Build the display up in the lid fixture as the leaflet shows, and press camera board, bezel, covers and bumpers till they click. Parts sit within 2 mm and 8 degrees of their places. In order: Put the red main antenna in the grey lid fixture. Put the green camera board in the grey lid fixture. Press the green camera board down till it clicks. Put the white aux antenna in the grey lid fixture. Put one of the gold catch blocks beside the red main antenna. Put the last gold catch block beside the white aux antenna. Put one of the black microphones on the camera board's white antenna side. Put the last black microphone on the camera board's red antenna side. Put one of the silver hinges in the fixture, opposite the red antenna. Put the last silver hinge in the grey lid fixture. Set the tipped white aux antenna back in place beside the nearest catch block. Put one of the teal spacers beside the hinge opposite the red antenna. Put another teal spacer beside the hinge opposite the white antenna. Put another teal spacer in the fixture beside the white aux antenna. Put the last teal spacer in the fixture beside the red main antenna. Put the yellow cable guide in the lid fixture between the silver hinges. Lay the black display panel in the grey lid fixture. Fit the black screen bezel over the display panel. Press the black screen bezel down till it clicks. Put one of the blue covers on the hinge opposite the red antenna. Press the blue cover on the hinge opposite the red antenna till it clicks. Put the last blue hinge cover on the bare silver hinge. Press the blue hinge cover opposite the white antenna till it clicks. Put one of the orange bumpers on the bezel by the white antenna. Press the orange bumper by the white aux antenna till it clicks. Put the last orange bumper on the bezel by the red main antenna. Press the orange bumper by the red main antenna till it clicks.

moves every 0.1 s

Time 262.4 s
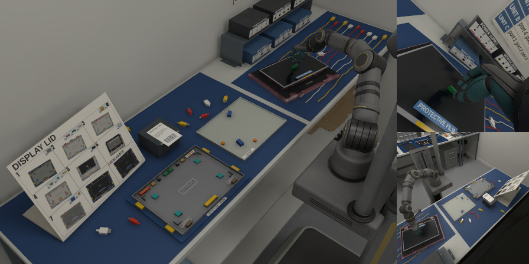C543 R612771659495600506442492581015t513525605i518554606m504553605e651711562

hold
hold
hold
R498504503
R496508505
R496513505
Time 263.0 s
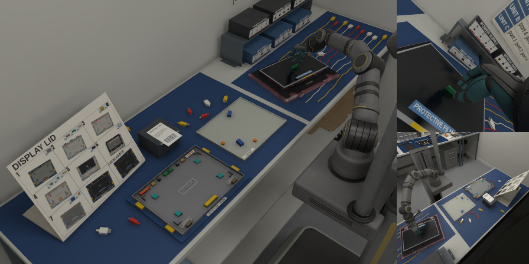C543 R612772660495600507442492581015t513525605i518554606m504553605e650713563

R498515503
R499515501
R499513500
R499509500
hold
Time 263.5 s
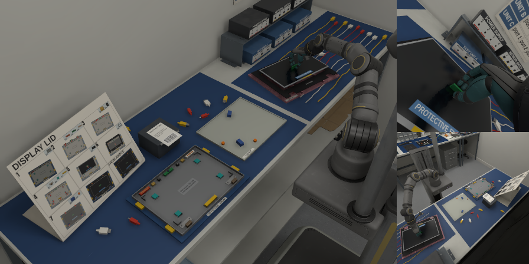C543 R612778661495600507442492581015t513525605i518554606m504553605e650715564

hold
Rt500503500i500496500m500497500
Rt500505500i500494500m500495500
Rt500505500i500494500m500495500
Rt500505500i500494500m500494500
